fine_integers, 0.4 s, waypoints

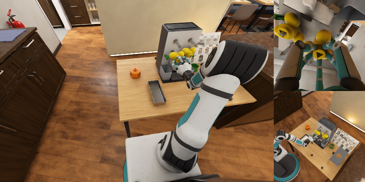R 655 -254 235, 100 1 0, -1 86 51, 40, tips 0 -28 146, 28 -9 147, 17 22 147, -16 23 147, -28 -10 147. Base. Head -9 52. Camera 16 174 724, 61 -9 -78, -15 -99 0
65495,-25426,23546,4073,15300,4303,3979,0,-2782,14604,2769,-926,14667,1664,2226,14682,-1632,2283,14687,-2793,-968,14669,0,0,0,-1498,8997

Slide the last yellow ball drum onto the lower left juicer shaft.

68966,-25473,23629,4070,15276,4298,2476,0,-435,13260,-636,186,12367,-450,-614,12430,404,-569,12437,601,228,12372,-1,-4,0,-1494,8998
